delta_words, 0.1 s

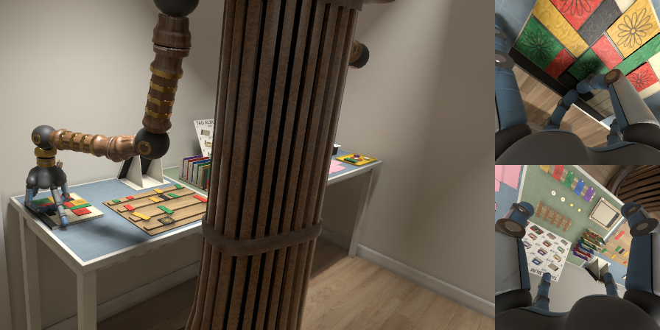R 76 224 1825, 0 100 0, -83 0 -56, 195, tips 0 -110 179, 109 0 179, 0 109 179, -109 0 179. L -666 654 1285, 0 100 1, 67 0 74, 4, tips 0 11 162, 144 0 159, 0 -12 162, -141 0 162. Base. Camera 1470, 3 29 96, 99 -11 0

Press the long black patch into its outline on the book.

R right 0 tipaway 0 L right 1 down 1 open 2t500500501i499500501m500499502r496500496 B500500500
